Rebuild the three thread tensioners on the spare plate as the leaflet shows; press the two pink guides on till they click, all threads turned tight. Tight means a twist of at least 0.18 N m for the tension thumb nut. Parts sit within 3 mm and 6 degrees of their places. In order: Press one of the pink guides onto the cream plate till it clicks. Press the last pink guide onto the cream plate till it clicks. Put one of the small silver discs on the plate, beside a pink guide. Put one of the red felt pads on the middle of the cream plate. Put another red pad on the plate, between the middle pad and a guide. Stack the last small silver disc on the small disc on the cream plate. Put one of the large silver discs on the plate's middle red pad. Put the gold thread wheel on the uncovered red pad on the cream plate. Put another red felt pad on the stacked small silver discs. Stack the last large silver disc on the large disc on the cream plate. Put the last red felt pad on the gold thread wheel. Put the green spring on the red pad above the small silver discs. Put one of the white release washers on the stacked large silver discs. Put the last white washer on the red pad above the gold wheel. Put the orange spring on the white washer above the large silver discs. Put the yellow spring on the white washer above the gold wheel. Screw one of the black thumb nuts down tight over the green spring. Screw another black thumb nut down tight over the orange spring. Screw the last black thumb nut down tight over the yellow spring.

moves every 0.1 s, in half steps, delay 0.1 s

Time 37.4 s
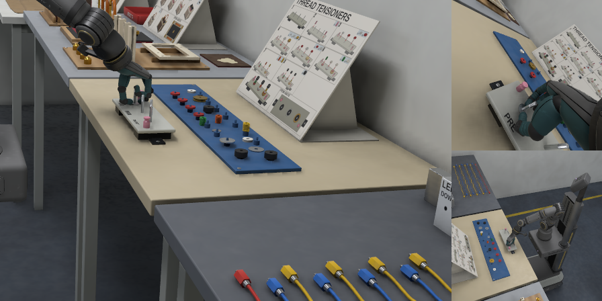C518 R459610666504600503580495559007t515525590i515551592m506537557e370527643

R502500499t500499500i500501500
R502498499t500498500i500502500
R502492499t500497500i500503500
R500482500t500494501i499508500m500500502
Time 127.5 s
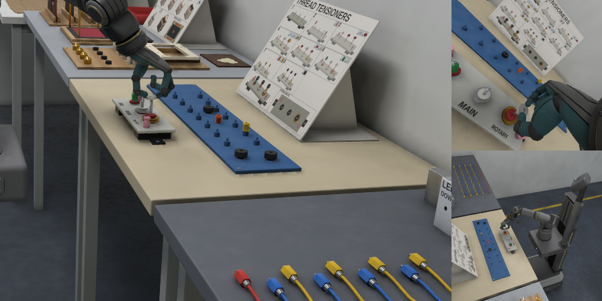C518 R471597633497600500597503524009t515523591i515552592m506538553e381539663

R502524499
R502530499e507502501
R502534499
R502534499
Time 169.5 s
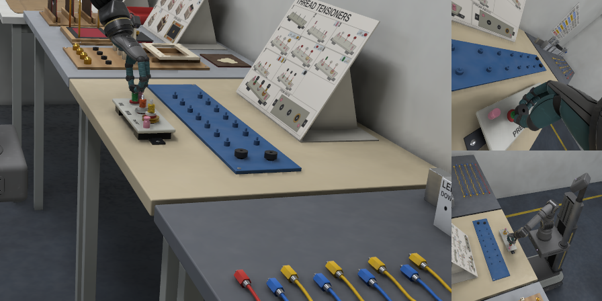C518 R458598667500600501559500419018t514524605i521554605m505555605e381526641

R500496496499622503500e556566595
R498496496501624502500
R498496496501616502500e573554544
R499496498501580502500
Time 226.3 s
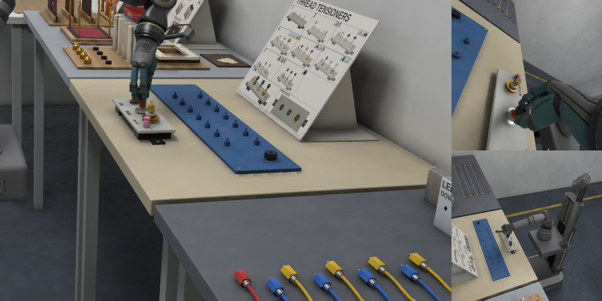C518 R464598650500600500452500412017t513524605i522553606m506554605e399539658

R502496499501546502500
hold
hold
R501494497502500499500
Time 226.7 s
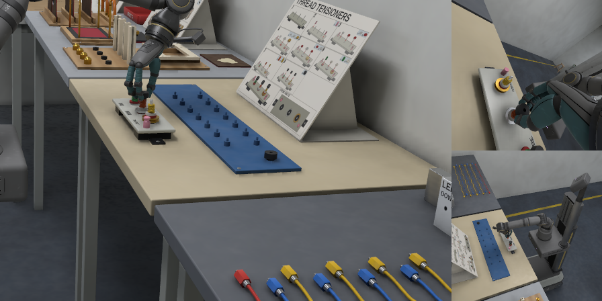C518 R464598650500600500435499424017t513524605i522553606m506554605e403542659

hold
hold
Rt503514496i497490497m500495499
R502496499500490500500t501506499i499496499m500498500
R501496497500452500500t500499500i500501500m500500499e471478490
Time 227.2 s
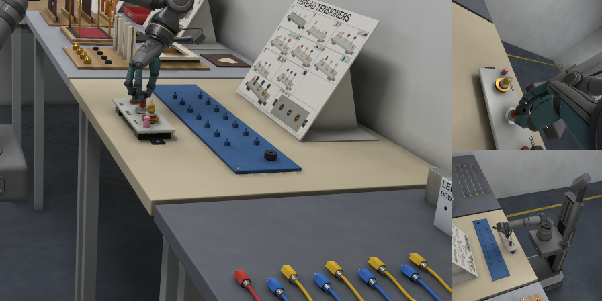C518 R464598650500600500436500423018t513524605i522553606m506554605e403542659

R501498497500410500500t500499500m500501500
R501498497500382500500t500498500i500501500m500502500e425440452
R502498499500374500500t500498500i500502500m500502500
R500498500500372500500t500497500i500504500m500503500e434432394
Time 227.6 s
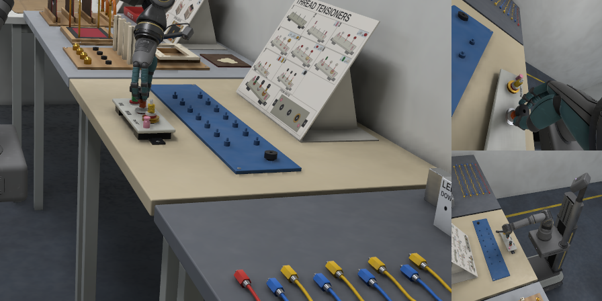C518 R465598650500600500486500401022t513521605i522555606m506556605e394535655

R499500498500370500500t500497499m500501499
R500500500500370500500
R500502500500370500500t500500499i499502499m500501500e500474306
R501504502500372500500t500502500i499501499m500501501
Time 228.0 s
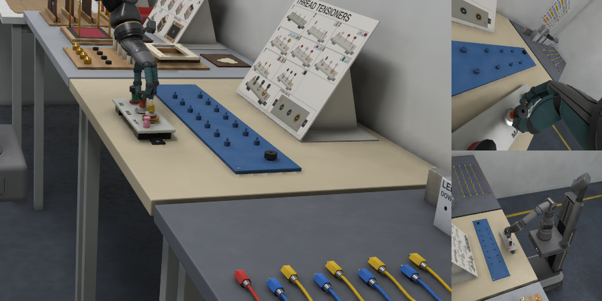C518 R464598650499600500563500422028t513518604i522558606m506558604e385524632

R502500499502372499500
R502498499502372499500i499500500e510548326
R502498499502372499500
R502498499501372497500
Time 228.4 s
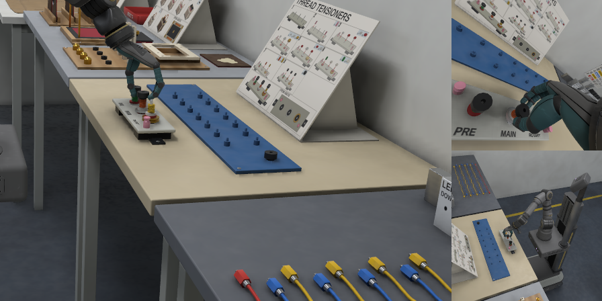C518 R464598650499600500600501494027t513520604i520559605m506559605e387527597

R502498499502372499500
R504500498500372500500
R504502498500372500500
R503502501500370500500
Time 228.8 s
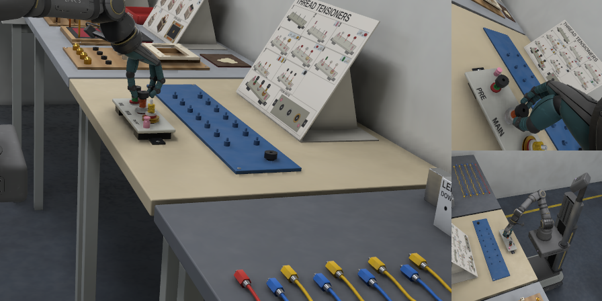C518 R464598650500600500573500568026t513520604i520559605m506559605e395546572

R500502500500370500500e604626489
R500500500500370500500
R500500500500370500500
R503500501500370500500e597546570
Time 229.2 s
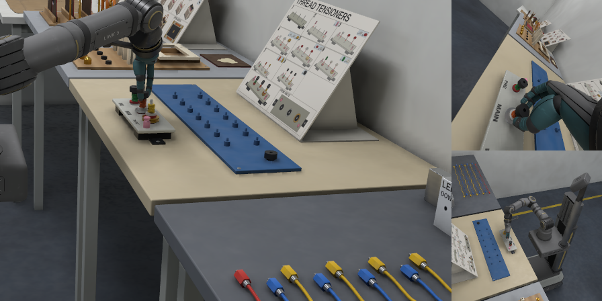C518 R464598650500600500500500600026t513520604i520559605m506559605e414570567

R501498502500370500500
R500500500498372501500
R500498500497372499500e557462597
R502498499497374499500e536432596
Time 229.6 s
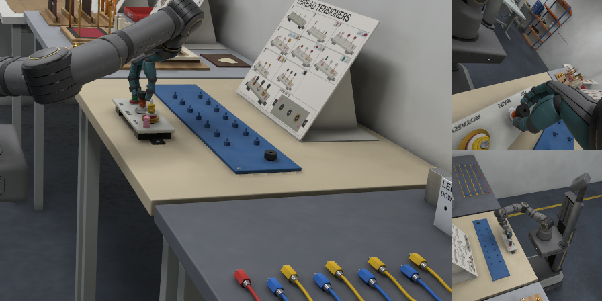C518 R464599650500600501427499568026t513520604i520559605m506559605e430576581

R500494500499380498500t499502500i500498500m500498500e513400594
R500492500499418498500t499504500i500495500m500495500e497414571
R501492497499460498500t500504500i500495500m500495500e488440539
R501494497499492498500t500499500i500495500m500495500e489468514
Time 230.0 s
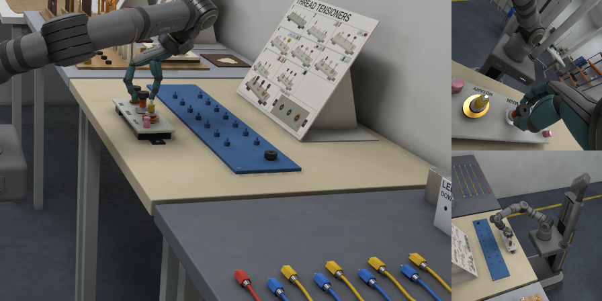C518 R464599651499600501400499509022t513521605i520556605m506556605e435562598

R501496497499506498500t500501500i500499500m500499500e491480500
R502498499499544498500t500507498i499497499m500497498
R502498499499586498500t501514497i499494498m500494497
R501498497500616500500t501517495i499492497m499491496
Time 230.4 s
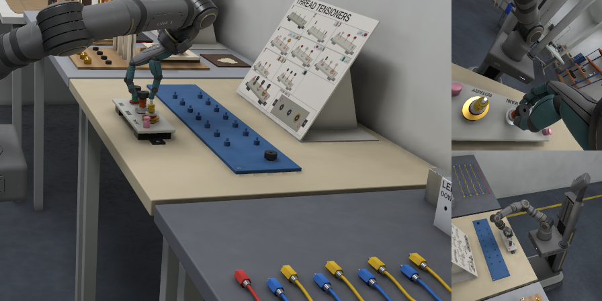C518 R464598650500600500403500523020t513523604i520555605m506555606e432558598

R500496500500628500500
R500496500501630502500i499492497m499490496
R500496500503630501500i498492498
R502496499502630499500
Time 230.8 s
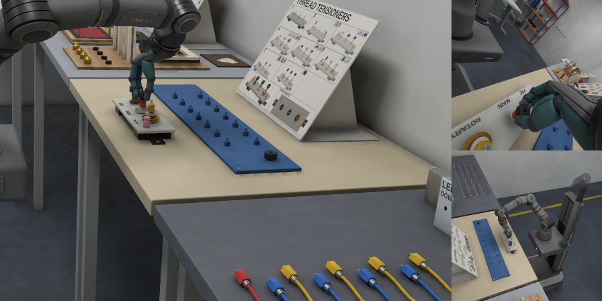C518 R464598650500600499448501585018t512524604i520553605m505555605e420550586

R502496499502630499500
R502494499500630500500e372422525
R502494499502630499500
R502494499502626499500e383430580
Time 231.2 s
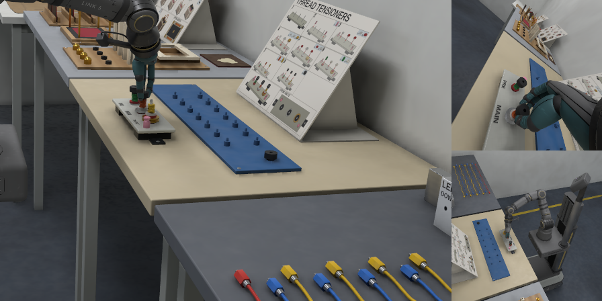C518 R464598650500600499526501597018t513524604i520554605m505555605e398537583

R502496499502622499500
R502496499502610499500
R502498499500596500500
R502498499501586502500
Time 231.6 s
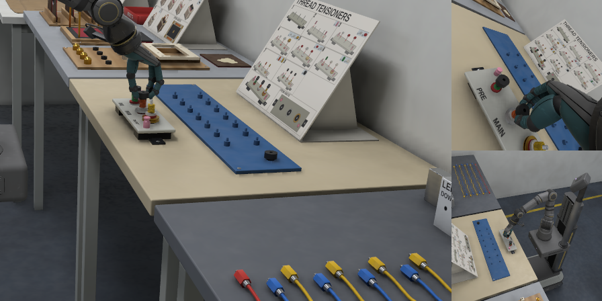C518 R464598650500600500585500553018t513524604i520554605m505555606e378525600

R502498499501584502500
R502498499500590500500t501510497i499494498m500493497
R502498499499598498500t501511497i499493498m500492497
R502498499499610498500t501513496i499492497e542494544
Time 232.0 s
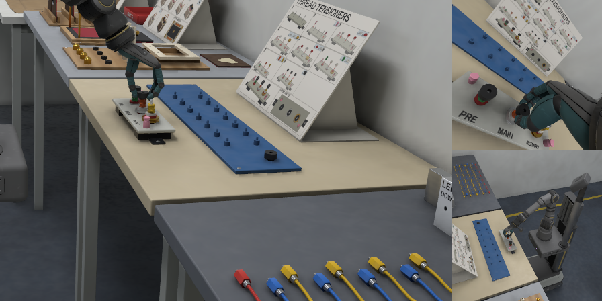C518 R464598650499600500600501501018t513524604i520554605m505555605e376523607

R502498499500620500500t501515495m500491496
R501498497500626500500
R501498497500630500500e530510639
R499496498497630499500t501516495i499493498m499492497e520530664
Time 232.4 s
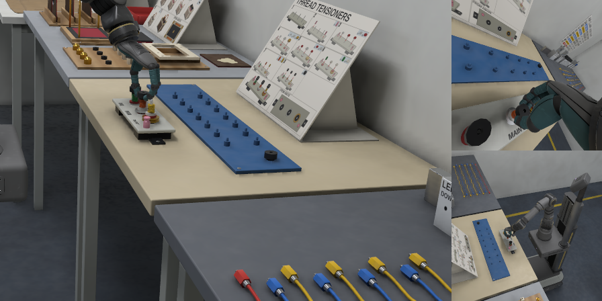C518 R465599650499600501573501432018t513523604i520553605m506554605e384523620

R500494500497628499500
R500496500499626498500
R502496499500626500500e562566603
R499496498500626500500
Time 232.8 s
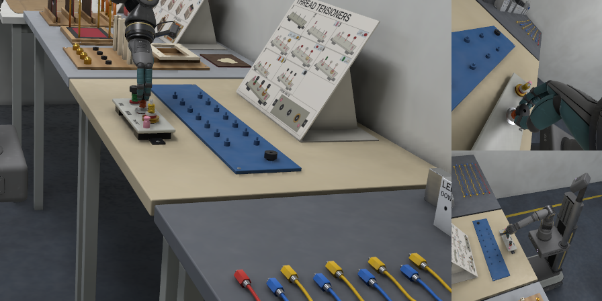C518 R465598650500600500500500400018t513523604i520553605m505554605e389530648

R499496498501622502500e580558541
R499496498501588502500
R499496498501544502500
Rt501510498i499495499m500493498
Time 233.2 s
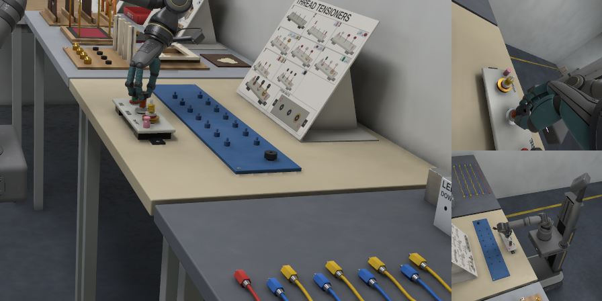C518 R465598650500600500437500422018t512524604i520553605m505554606e402541658

R500496500500502500500
Rt501512497i499494498m500492497
Rt501511497m500493497
Rt501512497m499492497
Rt501511497i499495498m499493497
Rt500504499i499498499m500497499
R499496498500494500500t500499500i500501500m501500500
R499498498500460500500t500499500i500501500m500501500
